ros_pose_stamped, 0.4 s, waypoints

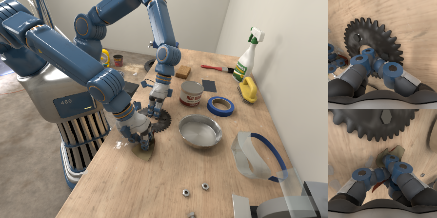R 647 146 18, 30 31 -90, 64 63 43, 0, tips 0 2 104, 19 9 120, -19 9 120. L 534 264 15, 23 -34 -91, -53 75 -41, 0, tips 0 -10 107, 13 -22 124, -15 -25 123. Camera 951 -3 447, -62 45 -65, 54 84 7
right_pose: {position: {x: 0.6474, y: 0.1461, z: 0.0179}, orientation: {x: 0.376, y: 0.900, z: 0.207, w: 0.078}}
right_gripper: {position: 0.0000}
right_thumb: {thumb_x: 0.0000, thumb_y: 0.0025, thumb_z: 0.1038}
right_index: {index_x: 0.0193, index_y: 0.0091, index_z: 0.1199}
right_middle: {middle_x: -0.0191, middle_y: 0.0093, middle_z: 0.1201}
left_pose: {position: {x: 0.5343, y: 0.2643, z: 0.0147}, orientation: {x: -0.295, y: 0.932, z: -0.200, w: 0.062}}
left_gripper: {position: 0.0000}
left_thumb: {thumb_x: 0.0000, thumb_y: -0.0098, thumb_z: 0.1066}
left_index: {index_x: 0.0131, index_y: -0.0219, index_z: 0.1241}
left_middle: {middle_x: -0.0155, middle_y: -0.0246, middle_z: 0.1229}

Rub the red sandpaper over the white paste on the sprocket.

right_pose: {position: {x: 0.6296, y: 0.1276, z: 0.0134}, orientation: {x: 0.376, y: 0.901, z: 0.201, w: 0.085}}
right_thumb: {thumb_x: 0.0000, thumb_y: 0.0053, thumb_z: 0.1013}
right_index: {index_x: 0.0181, index_y: 0.0049, index_z: 0.1180}
right_middle: {middle_x: -0.0133, middle_y: 0.0022, middle_z: 0.1163}
left_pose: {position: {x: 0.5351, y: 0.2635, z: 0.0128}, orientation: {x: -0.295, y: 0.933, z: -0.197, w: 0.061}}
left_gripper: {position: 0.0002}
left_thumb: {thumb_x: 0.0000, thumb_y: -0.0099, thumb_z: 0.1056}
left_index: {index_x: 0.0111, index_y: -0.0250, index_z: 0.1221}
left_middle: {middle_x: -0.0155, middle_y: -0.0236, middle_z: 0.1243}
